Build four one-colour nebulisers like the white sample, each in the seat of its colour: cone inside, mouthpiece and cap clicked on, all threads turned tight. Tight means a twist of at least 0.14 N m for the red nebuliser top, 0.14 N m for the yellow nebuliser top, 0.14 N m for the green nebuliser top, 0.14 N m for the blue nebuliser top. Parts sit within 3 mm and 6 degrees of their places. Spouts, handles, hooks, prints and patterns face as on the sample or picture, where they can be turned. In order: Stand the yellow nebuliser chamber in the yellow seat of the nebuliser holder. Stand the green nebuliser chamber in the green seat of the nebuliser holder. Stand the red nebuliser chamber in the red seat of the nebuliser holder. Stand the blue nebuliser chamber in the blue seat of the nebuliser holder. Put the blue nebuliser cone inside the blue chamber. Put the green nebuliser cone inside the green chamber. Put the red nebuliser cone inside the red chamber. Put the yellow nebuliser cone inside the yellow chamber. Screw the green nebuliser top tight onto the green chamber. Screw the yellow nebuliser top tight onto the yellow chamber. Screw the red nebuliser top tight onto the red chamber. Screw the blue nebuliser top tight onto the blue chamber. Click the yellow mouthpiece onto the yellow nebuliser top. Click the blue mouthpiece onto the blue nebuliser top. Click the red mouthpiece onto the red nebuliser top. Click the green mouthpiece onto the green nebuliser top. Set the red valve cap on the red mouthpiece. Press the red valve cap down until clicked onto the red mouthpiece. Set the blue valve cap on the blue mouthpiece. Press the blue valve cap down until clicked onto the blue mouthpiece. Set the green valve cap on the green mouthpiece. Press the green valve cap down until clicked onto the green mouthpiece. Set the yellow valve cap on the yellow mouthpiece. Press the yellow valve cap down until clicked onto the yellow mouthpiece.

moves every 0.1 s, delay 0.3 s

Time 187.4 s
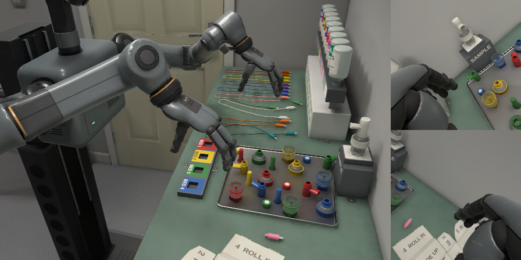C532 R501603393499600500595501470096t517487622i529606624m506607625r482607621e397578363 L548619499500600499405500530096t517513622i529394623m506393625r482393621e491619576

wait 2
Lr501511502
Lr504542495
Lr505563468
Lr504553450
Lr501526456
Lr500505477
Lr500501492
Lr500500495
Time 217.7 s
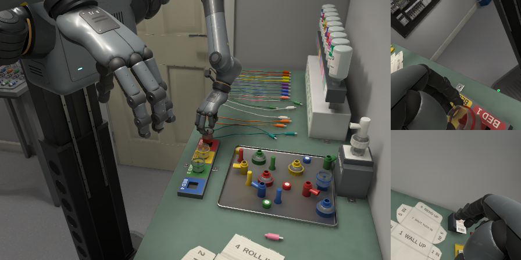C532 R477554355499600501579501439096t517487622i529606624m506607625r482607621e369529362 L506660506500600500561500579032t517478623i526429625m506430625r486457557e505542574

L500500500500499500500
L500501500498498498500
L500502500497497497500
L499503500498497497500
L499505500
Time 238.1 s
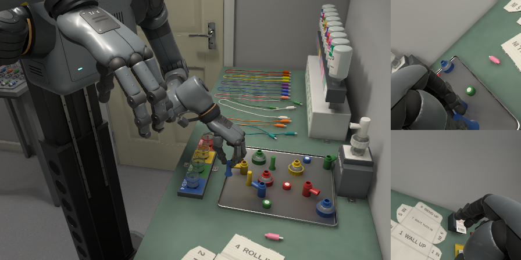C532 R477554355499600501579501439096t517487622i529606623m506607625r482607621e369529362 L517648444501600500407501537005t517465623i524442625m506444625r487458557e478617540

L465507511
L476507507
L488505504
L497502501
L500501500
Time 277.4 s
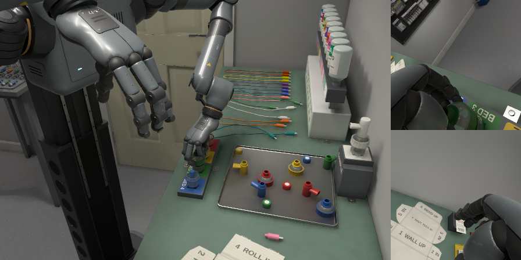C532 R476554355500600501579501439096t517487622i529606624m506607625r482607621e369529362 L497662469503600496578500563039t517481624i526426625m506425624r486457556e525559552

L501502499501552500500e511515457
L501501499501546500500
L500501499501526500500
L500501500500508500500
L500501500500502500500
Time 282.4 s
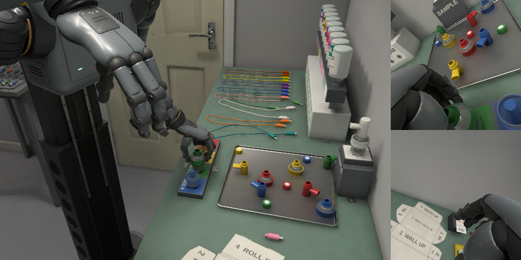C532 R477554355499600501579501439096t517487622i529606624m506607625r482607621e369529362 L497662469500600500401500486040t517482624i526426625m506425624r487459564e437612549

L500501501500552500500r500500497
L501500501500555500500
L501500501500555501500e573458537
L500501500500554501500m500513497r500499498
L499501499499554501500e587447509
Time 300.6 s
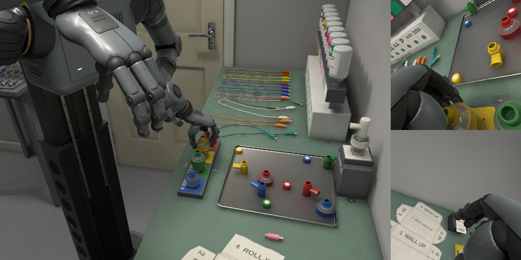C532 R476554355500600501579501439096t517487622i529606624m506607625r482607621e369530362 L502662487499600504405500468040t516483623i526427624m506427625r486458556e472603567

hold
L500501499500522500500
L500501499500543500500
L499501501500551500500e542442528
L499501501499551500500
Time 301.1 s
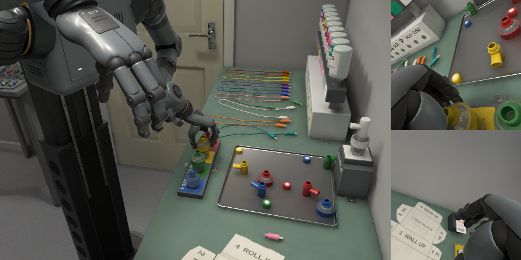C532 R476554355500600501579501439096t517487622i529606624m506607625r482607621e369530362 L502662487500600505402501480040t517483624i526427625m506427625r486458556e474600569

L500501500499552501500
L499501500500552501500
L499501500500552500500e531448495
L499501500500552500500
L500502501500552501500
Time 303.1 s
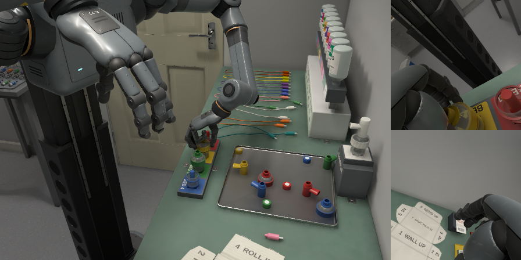C532 R477555355499600501579501439096t517487622i529606623m506607625r482607621e369529362 L501662487500600494600500496040t517483624i526427625m506427624r486458556e523562553

L501501499500497500500t500499500i500501500m500501500
L500500499500492500500t501501500i500499500m500499500
L500498500501487500500t501501500i500498500m500499500
L500497500501477500500t501501500i500498500m500498500
L500497500501462500500t500502500i500497500m500498500
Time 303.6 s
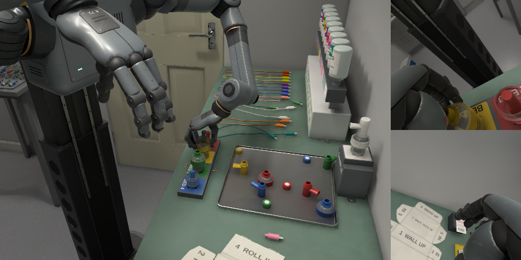C532 R477554355499600501579501439096t517487622i529606623m506607625r482607621e369529362 L501662487500600495600500502043t517485624i526426625m506426625r486458556e523562554

L499497500500452500500t500505500i501494500m500494500r500501503
L499498500500448500500t500503500m500495500r500501505
L499498499500447500500t500501500r500500506
L500498498499448500500t500499500r500501506
L500498499499450500500r500501505
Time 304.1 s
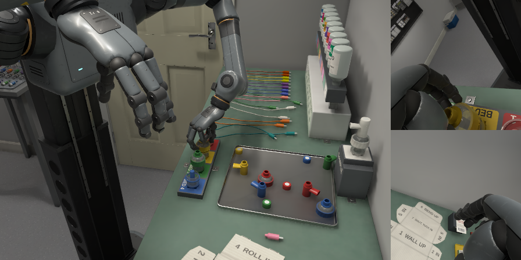C532 R477554355499600501579501439096t517487622i529606624m506607625r482607621e369529362 L501661487502600498574500567052t517489624i527420625m506420625r487459559e515554565

L500499501500455500500r500501504
L500499500500458500500e481507517
L500498499500455499500t499499500
L500498498500451499500
L500499499500448500500
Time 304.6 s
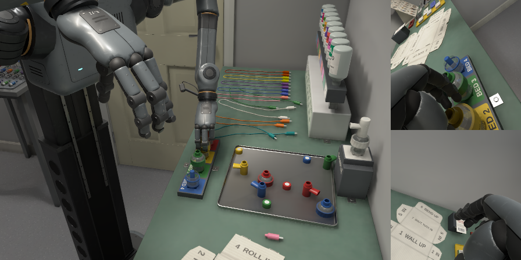C532 R477554355499600501579501439096t517487622i529606623m506607625r482607621e369529362 L502660487502600500493500600053t517488624i527419625m506419625r487460566e505551575

L500500499499448500500
L500500500500448499500
L500499500500448499500
L499499500500448500500
L499500499500448500500
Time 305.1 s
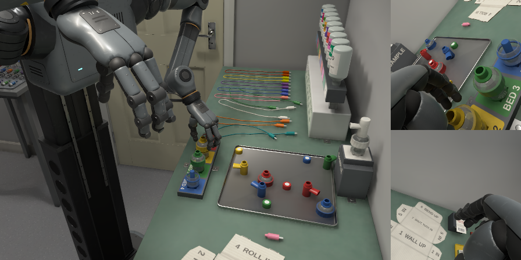C532 R477554355499600501579501439096t517487622i529606623m506607625r482607621e369529362 L502660487501600500420501559052t516488624i527419625m506419625r487459567e497563579

L499504499501458500500e466553476
L499509499501473500500
L500507499500486499500
L500503500
hold
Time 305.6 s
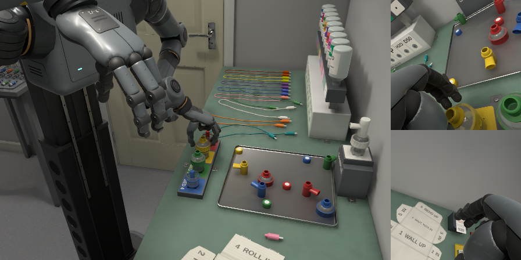C532 R476554355499600501579501439096t517487622i529606624m506607625r482607621e369529362 L502661487500600500403500477052t516487624i527419625m506419625r487459567e477596572

hold
Lt500499500i500502500m500502500
Lt500495500i500505500m500505500
L500500499m500505500
Lt500495500i500505500m500505500
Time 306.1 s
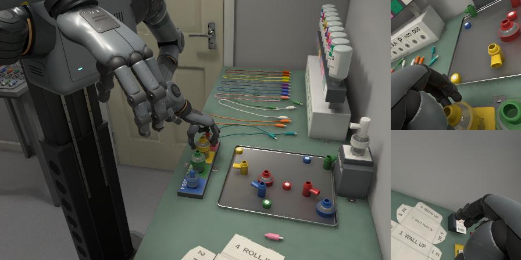C532 R477554355499600501579501439096t517487622i529606623m506607625r482607621e369529362 L502662487501600500405500469051t516487624i527419625m506419625r487459567e474600569

Lt501500500i500505500m500505500
Li500501500m500505500
Lt501493499i500503499m500502499
Lt501482497i500506499m500505498r500500497
L500500500500501500500t502474494i499511498m500509497
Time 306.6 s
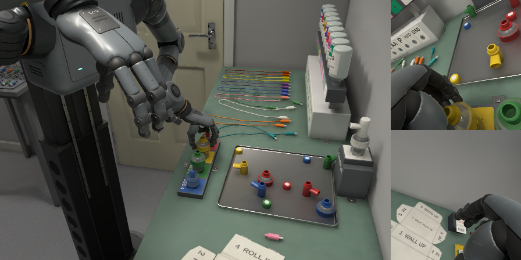C532 R477554355499600501579501439096t517487622i529606623m506607625r482607621e369529362 L502662487501600500405501469043t517485624i526425625m506426625r487459567e474600569

L500500500500517500500m500510497r500500497
L500500499500538500500t502476495i499513498m500512497r500500497e532459522
L500501500500549500500i499514498r500500497
L500501501500551500500r500500497
L500501501500552501500e539437508
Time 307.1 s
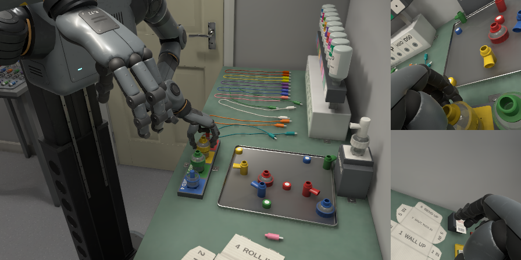C532 R476555355500600501579501439096t517487622i529606624m506607625r482607621e369529362 L502662487501600500401501487040t517481623i526424625m506425624r487459563e476597571

L500500500500552501500r500500497
L500500500500552501500
L500501500500552501500
L500501501500552501500i499512497r500499498
L500501501499551500500
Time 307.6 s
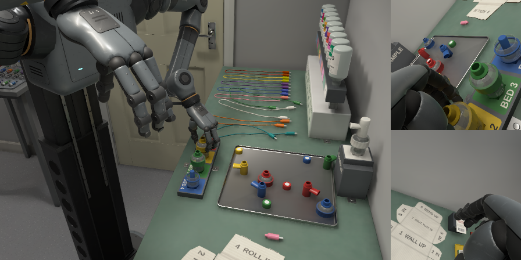C532 R477554355499600501579501439096t517487622i529606623m506607625r482607621e369529362 L502662487501600500433501574040t516482623i526425625m506426625r487459559e496566578

L501501500499548500500
Re499500500 L501500500500544501500r500498499e523494480
L501500500500543501500
L500501501501547501500
L500501500501550501500
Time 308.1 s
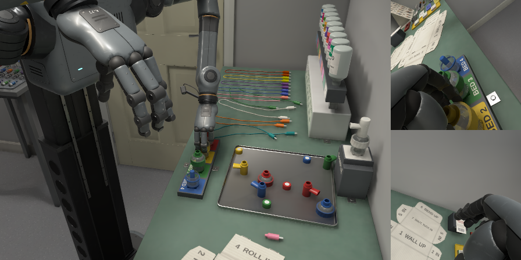C532 R477554355500600500579501439096t517487622i529606623m506607625r482607621e369529362 L502662486502600498521501598040t516482623i526426624m506426625r487458557e508552572

L501501500500551500500
L501500499500551500500
L500500499501552500500e520519466
L501501499501544500500
L501500499501524500500
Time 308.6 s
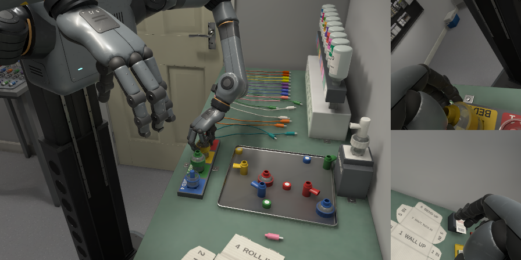C532 R477554355499600500579501439096t517487622i529606624m506607625r482607621e369529362 L502663487501600498594500535040t516482623i526425624m506426625r486457556e519560560

hold
L500500500500501500500
hold
hold
hold
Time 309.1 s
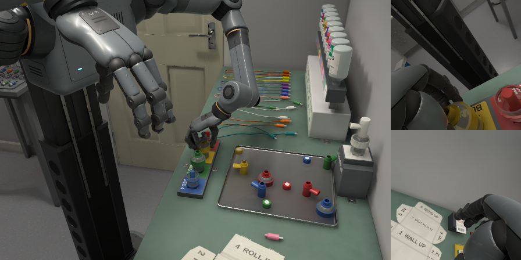C532 R477555355499600501579501439096t517487622i529606623m506607625r482607621e369529362 L502663486500600499600499495040t516482623i526425624m506426625r486457556e524564552

L500500499500498500500t501485497i499508499m500507498
L500500500500494500500t500497500i500501500m500501500
L500498500500489500500t500501500i500499500m500499500
L500497500500482500500t500501500i500498500m500499500
L500497500500468500500t500501500i500498500m500498500
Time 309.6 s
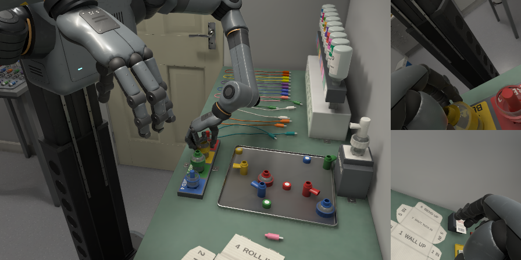C532 R477554355499600501579501439096t517487622i529606623m506607625r482607621e369529362 L502663486500600499600500498040t516482623i526425625m506426625r486457556e523564552

L499497500500455500500t500502500i500498500m500498500
L499498501500449500500t501504500i500496500m500494500r500501503
L499498501499447499500i500496500m500495500r500501505
L499498500499447499500t501502500i500498500m500497500r500501505
L500498499499449500500r500501505
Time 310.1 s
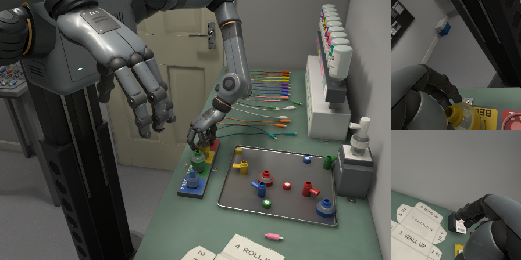C532 R477555355499600501579501439096t517487622i529606623m506607625r482607621e369529362 L502661486500600499585500552046t516486624i526422625m506423625r486457556e518559561

L500499500500451500500r500501505
L500499501500454499500t500499500r500501504
L499499499500454499500r500501503e483511514
L499499499500451499500r500501502
L500498499499448499500
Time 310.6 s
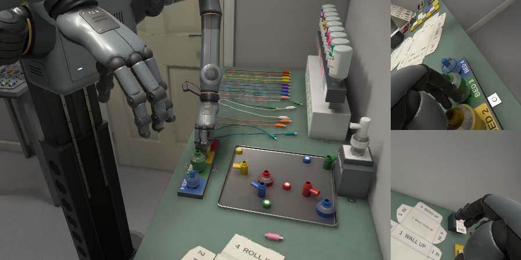C532 R477555355499600501579501439096t517487622i529606623m506607625r482607621e369529362 L502660487501600499498501600052t517488624i527419625m506419625r487459565e506551574

L500499499500447499500
L500500499500447500500e477552504
L499500500500448500500
L499500500501448499500
L499500500501447499500e462568482
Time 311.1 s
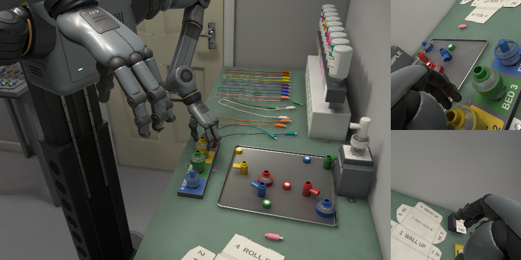C532 R477554355499600501579501439096t517487622i529606623m506607625r482607621e369530362 L502660487500600500422501563052t517487624i527419625m506419625r487460567e499562578

L499503499501456500500
L499508498501470500500
L499508499500484499500
L500504500500494499500
hold
